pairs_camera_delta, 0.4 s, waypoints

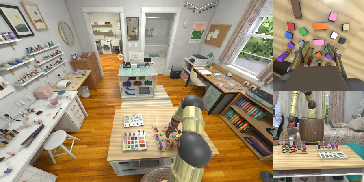R 381 486 1037, 0 80 60, 87 -30 40, 65. Base. Camera 1092, 0 -79 -61

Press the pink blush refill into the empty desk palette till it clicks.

position x=+0 y=+8 z=+9 rotation rx=+0.0 ry=+0.0 rz=+0.0 grip=-2 | base forward=+0 left=+0 turn_left=+0.0
